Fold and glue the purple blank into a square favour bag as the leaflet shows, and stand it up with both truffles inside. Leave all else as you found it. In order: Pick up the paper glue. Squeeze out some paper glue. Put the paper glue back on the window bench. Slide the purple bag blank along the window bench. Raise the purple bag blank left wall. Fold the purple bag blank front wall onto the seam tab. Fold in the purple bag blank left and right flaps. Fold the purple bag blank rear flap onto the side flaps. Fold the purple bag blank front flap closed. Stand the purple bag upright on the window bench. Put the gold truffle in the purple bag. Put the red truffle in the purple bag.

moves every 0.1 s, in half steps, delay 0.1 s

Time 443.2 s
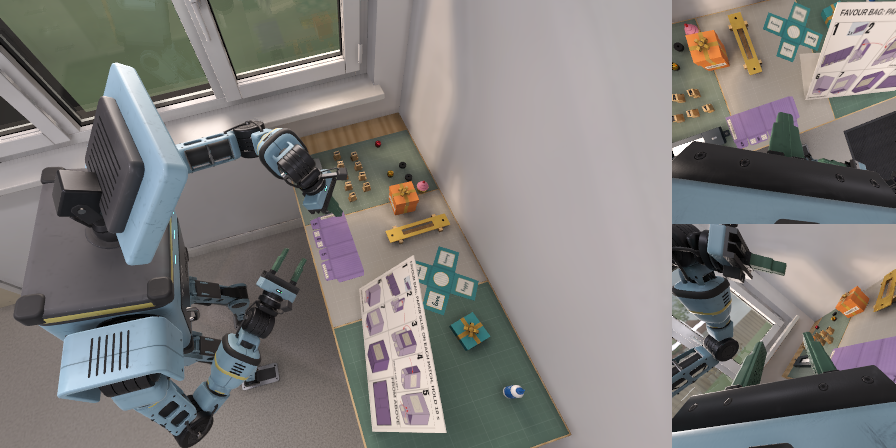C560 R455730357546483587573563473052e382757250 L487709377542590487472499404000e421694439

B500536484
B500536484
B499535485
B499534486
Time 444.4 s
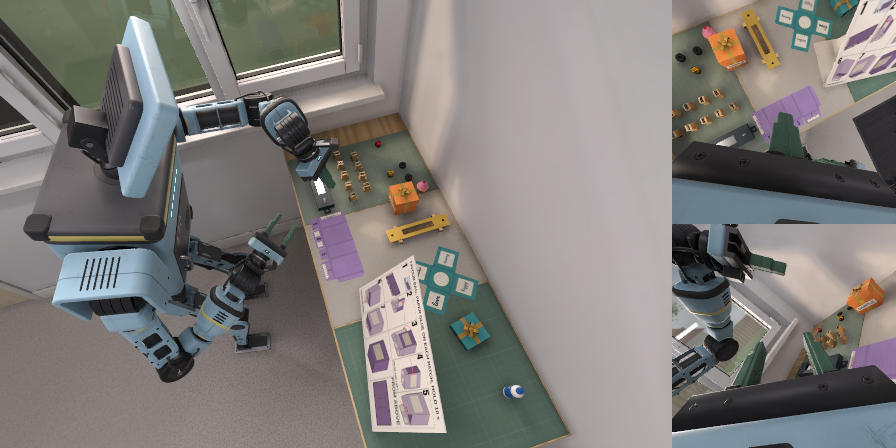C560 R448730384557483581569563464052e363757287 L482709400540590482460499408000e425694469

B500521491
L500500500501500499500 B499519492
L500500500 B499517493
B500515494
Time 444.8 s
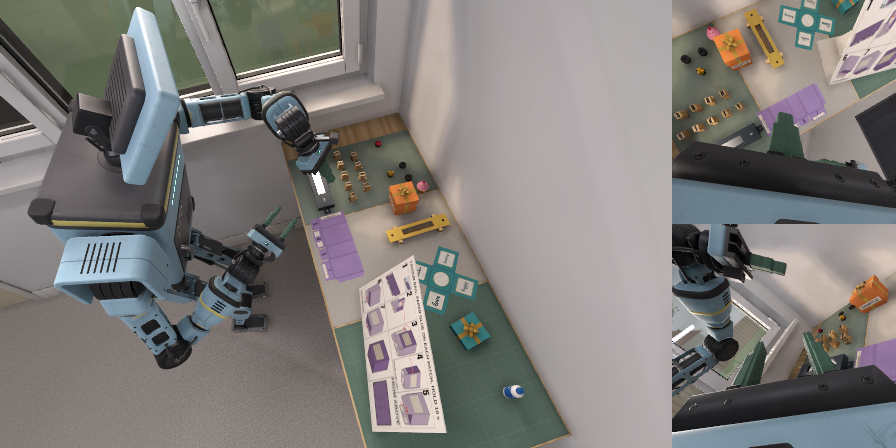C560 R447730390559483579568563463052e359757295 L481709405540590481458500409000e426694476

R501500499501500501500 B500513494
B500511495
B500509496
R499500499 B500507497
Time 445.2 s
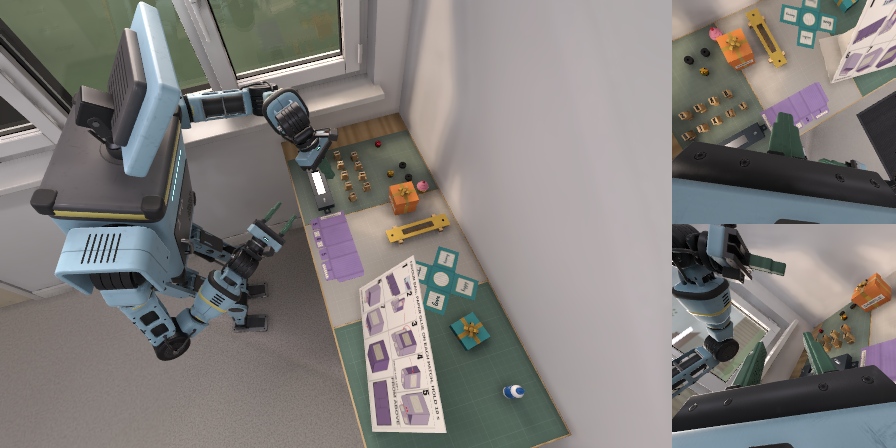C560 R447730394560483578567563462052e357757300 L481709408540590481457500410000e427694480

B500505498
B500503499
hold
hold
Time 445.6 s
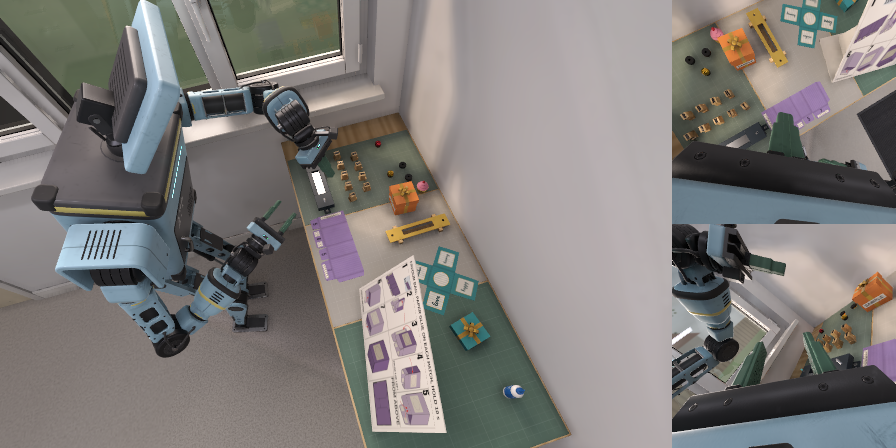C560 R446730395560483578567563462052e357757302 L481709409540590480456500410000e427694481

hold
hold
Re492502511
Re485504519
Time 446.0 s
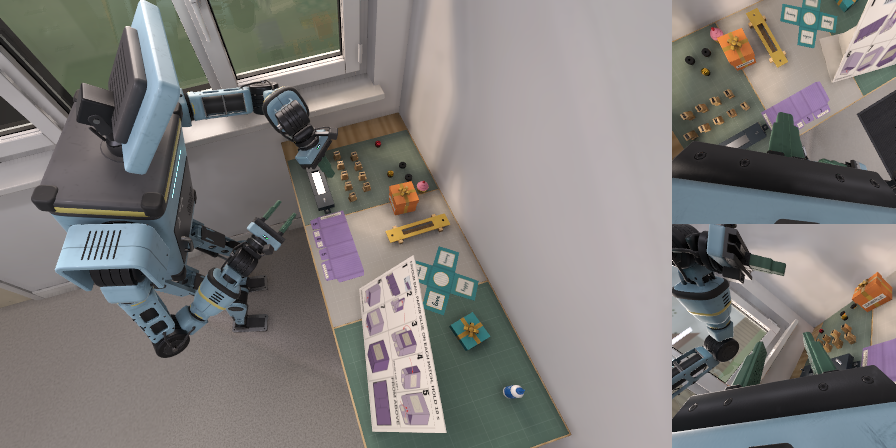C560 R447730395560483578567563462052e356758302 L481709409540590480456500410000e427694481

R497514497502504504488e472504520 L503520500
R488546489506510511500e455498507 L510566498
R480570481510516518500e446490490 L513608498499498501500
R473578477510518521500 L508622500
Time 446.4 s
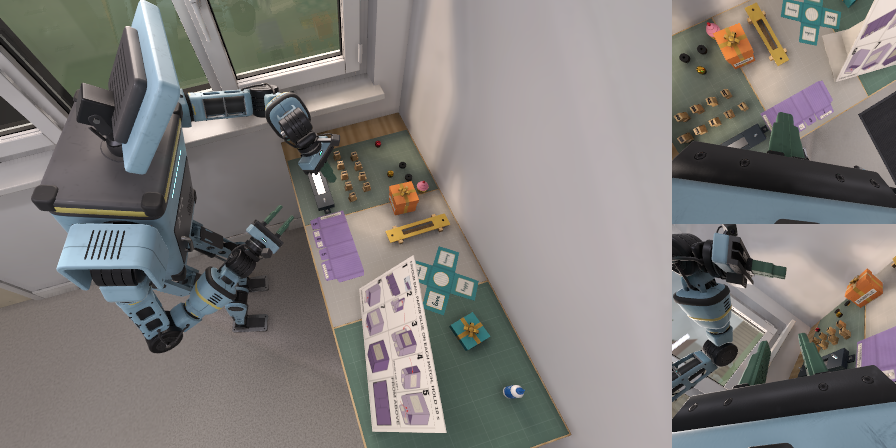C560 R444739392567485573559570460040e348757304 L483722408539590480457499410000e425701481

R468576475508518521500 L503620500
R466578475506518520500 L497620500501502499500
R461576474506518520500 L490622502501504499500
R460572473505518518500 L484622499501504499500
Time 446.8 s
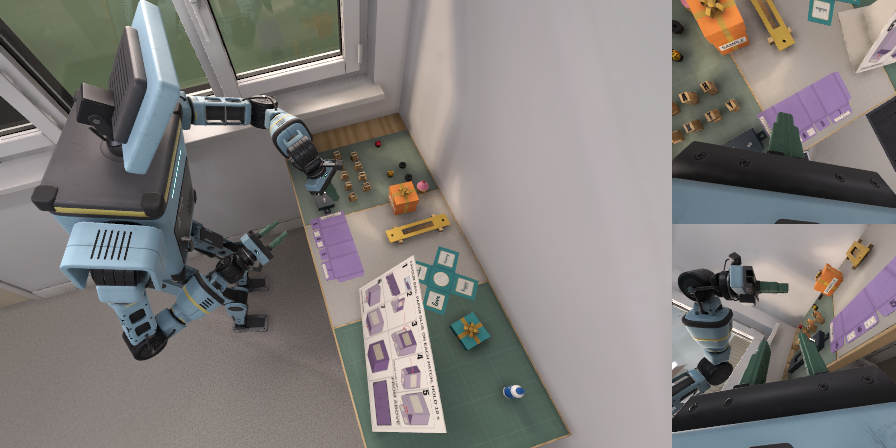C560 R437756387578492562542580457040e339753298 L482749408539590480456499410000e419714483

R460564475505516515500 L490614496
R463554478502514513500 L504600493500502500500
R471542484502512510500e469490503 L511576491
R486520492 L508538494
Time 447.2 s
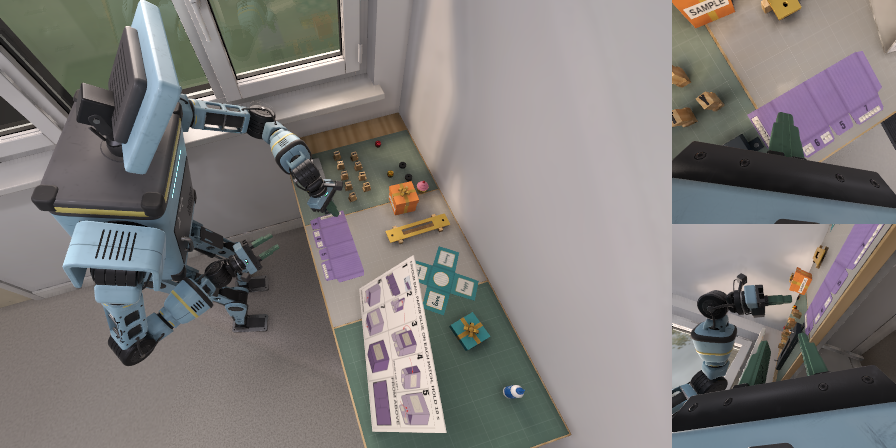C560 R429768382585499553529585455040e333750296 L482771407539590480455500411000e415723480

L501510499
hold
hold
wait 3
L520516491
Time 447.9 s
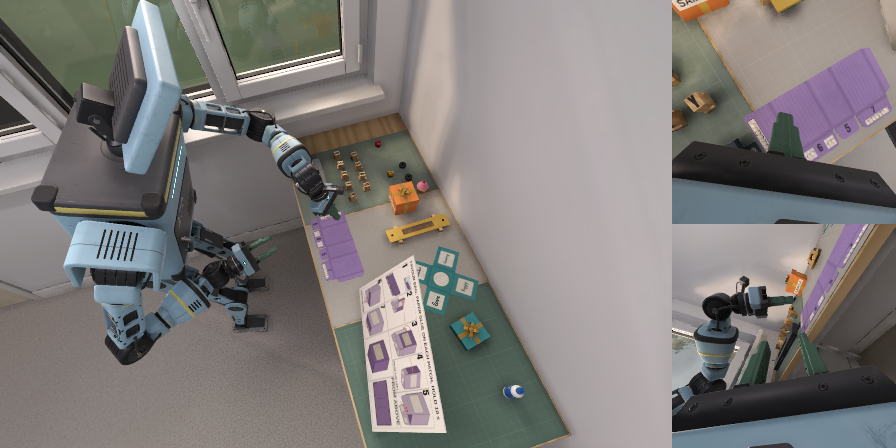C560 R428768382585499552528585455040e332750296 L483772407539590480455500411000e415723480

L535532481
L532538481
L520534488
L507530496
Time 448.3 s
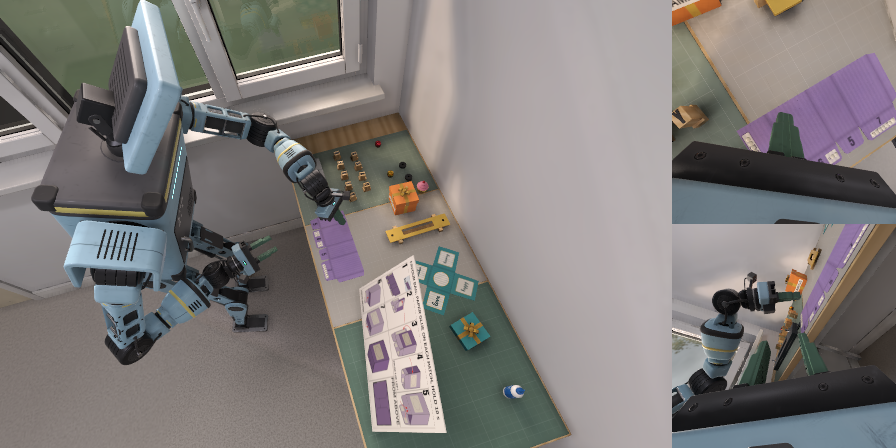C560 R428768381585499552528585455040e332750296 L489778404539590480455500411000e417724473

L503524500
L500514500
hold
hold
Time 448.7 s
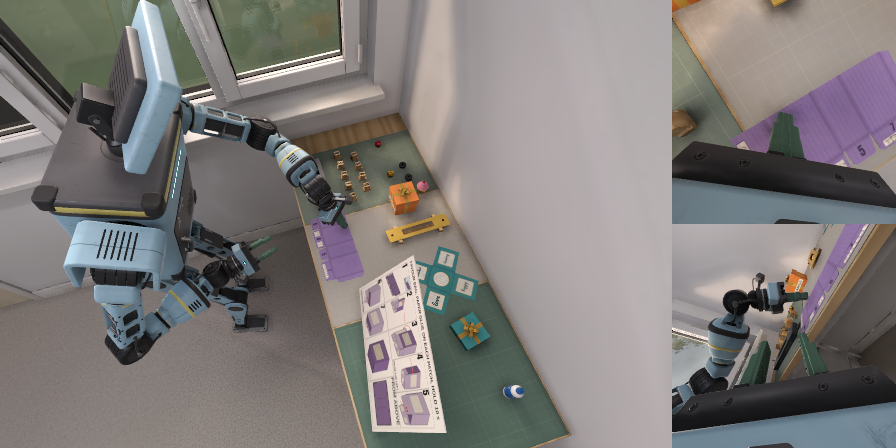C560 R428768382585499552528585455040e332750296 L489783403539590480455500411000e416726472

L500500500
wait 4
L500502500
L500508500
L500512500
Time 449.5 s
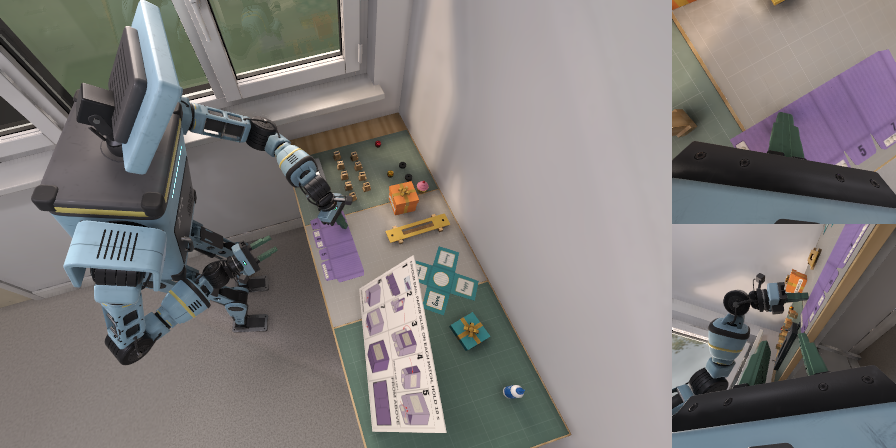C560 R428768382585499552528585455040e332750296 L489783403539590480455500411000e416726471

L500512500
L500500500
hold
hold
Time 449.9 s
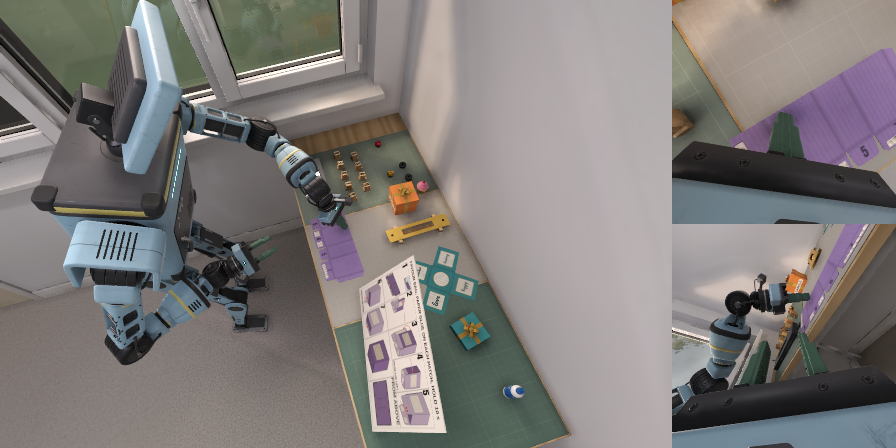C560 R428769382585499552528585455040e332750296 L489784403539590480455500411000e416726471

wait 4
L500504500
L500508500
L500512500
hold
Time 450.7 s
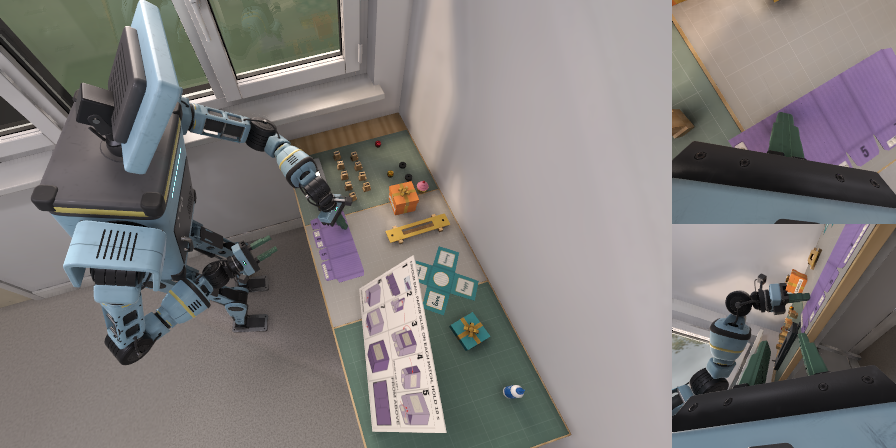C560 R428768382585499552528585455040e332750296 L489784403540589479455500411000e416726471

L500512500501500501500
hold
L494512497
L489512495501498501500
L480512489500494503500
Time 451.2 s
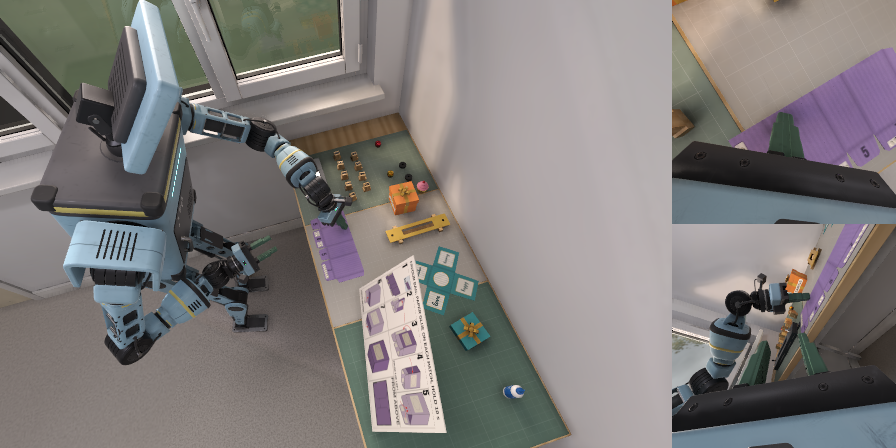C560 R428769382585499552528585455040e332750296 L489784403540590480455500411000e416726471

L471512486500492503500
L467512485500492503500
L469512484500492503500
L470512485500492503500
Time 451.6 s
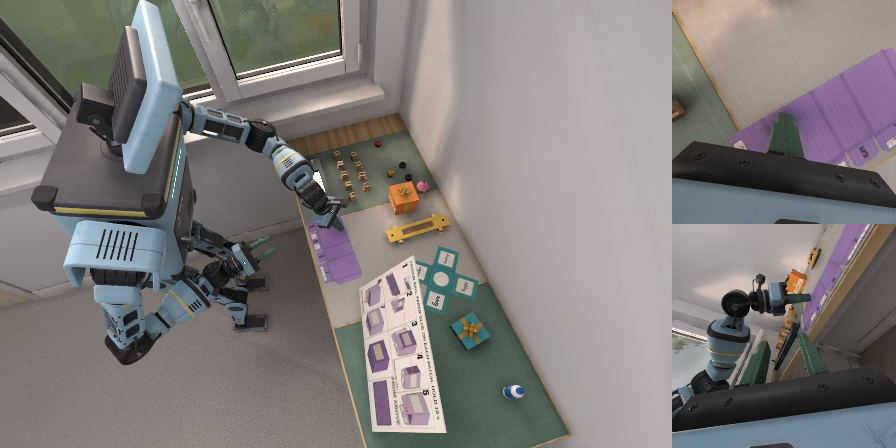C560 R428769382585499552528585455040e332750296 L484784401541589483460500408000e414728471

L467510485500492503500
L467510485500492503500
L470512485500492503500
L469510484500492503500
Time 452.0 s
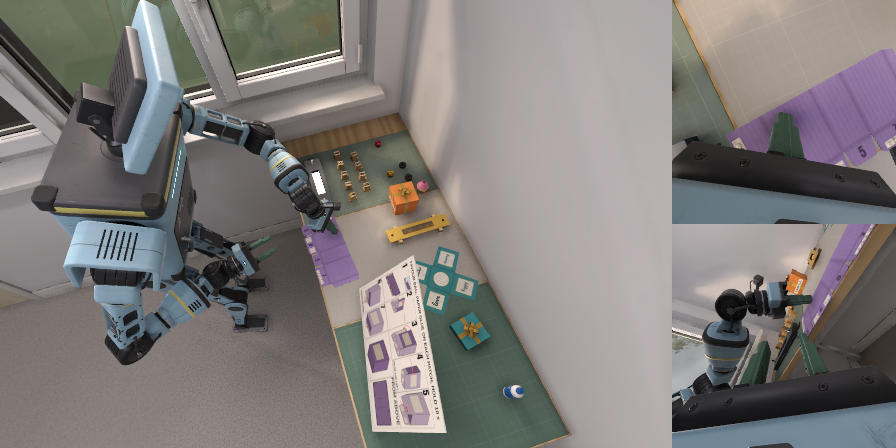C560 R428768382585499552528585455040e332750296 L478784398542589485466500406000e413731470

L467510485500492503500
L467510485500492503500
L469510487500492503500
L469510484500492503500
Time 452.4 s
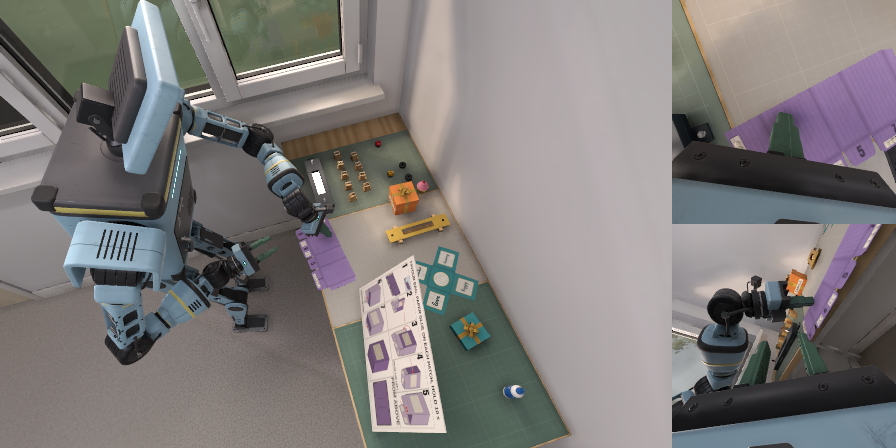C560 R428768382585499552528585455040e332750296 L473784395543589488472500404000e411733469

L469510484500492503500
L469510484500492503500
L469510487500492503500
L479510491501494501500
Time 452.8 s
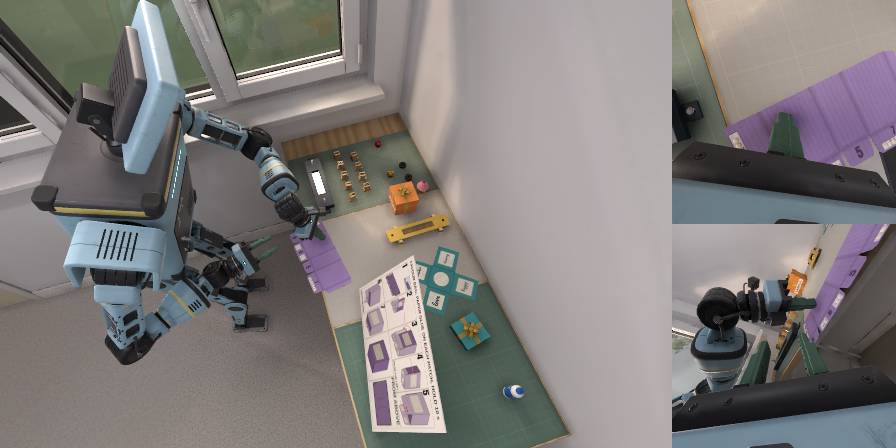C560 R428768382585499552528585455040e332750296 L467784392544589490478500402000e409735467

L489510495
hold
hold
R507526510521504512500
